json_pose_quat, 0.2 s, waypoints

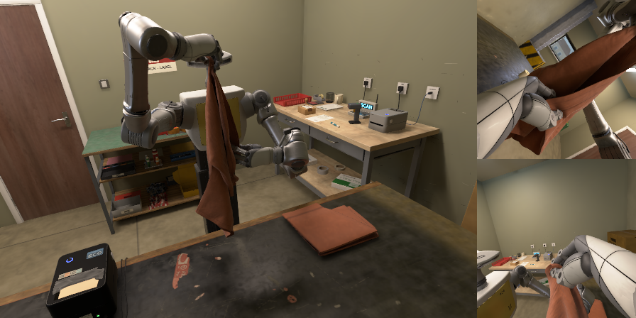R 521 -124 702, -71 35 -61, 16 92 35, 0, tips 19 53 131, 27 63 137, 8 60 136, -12 52 132. L 490 -59 397, -84 -54 9, -54 84 1, 0, tips 19 -52 131, 28 -63 136, 7 -59 135, -11 -55 131. Base. Camera 1349 -341 768, -86 30 -42, 36 93 -8
{"right": {"position": [0.521, -0.124, 0.702], "rotation": [0.394, -0.001, -0.898, -0.196], "gripper": 0.000, "thumb": [0.019, 0.053, 0.131], "index": [0.027, 0.063, 0.137], "middle": [0.008, 0.060, 0.136], "ring": [-0.012, 0.052, 0.132]}, "left": {"position": [0.490, -0.059, 0.397], "rotation": [0.708, 0.192, -0.649, 0.204], "gripper": 0.000, "thumb": [0.019, -0.052, 0.131], "index": [0.028, -0.063, 0.136], "middle": [0.007, -0.059, 0.135], "ring": [-0.011, -0.055, 0.131]}, "base": [0.000, 0.000, 0.000]}

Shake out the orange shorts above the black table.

{"right": {"position": [0.525, -0.133, 0.701], "rotation": [0.386, -0.027, -0.898, -0.211], "thumb": [0.023, 0.084, 0.112], "index": [0.019, 0.032, 0.123], "middle": [0.006, 0.045, 0.128], "ring": [-0.012, 0.051, 0.132]}, "left": {"position": [0.494, -0.050, 0.402], "rotation": [0.689, 0.217, -0.657, 0.215], "thumb": [0.023, -0.083, 0.112], "index": [0.020, -0.035, 0.123], "middle": [0.006, -0.047, 0.129], "ring": [-0.011, -0.054, 0.131]}}
